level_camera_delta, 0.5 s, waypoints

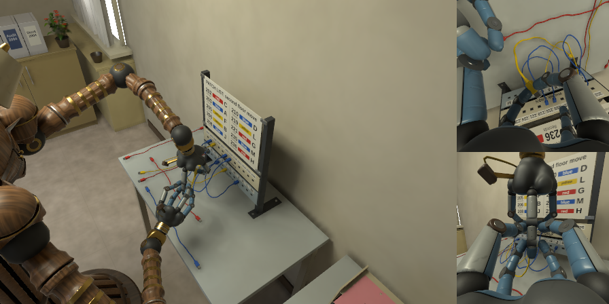R -175 1021 939, 41 -31 86, 74 67 -11, 39, tips 0 -29 179, 30 0 179, 0 30 179, -30 0 179. L -129 1015 1038, 14 95 28, -90 0 43, 9, tips 0 14 162, 117 0 177, 0 -15 162, -115 0 177. Base. Camera 2049, 1 65 76, 100 -2 0

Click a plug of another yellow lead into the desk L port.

R525508553500501500491t500503500i496500500m500496500r504500500 L492506485500500500491t500491493i500500500m500514490r500500500 B500500500
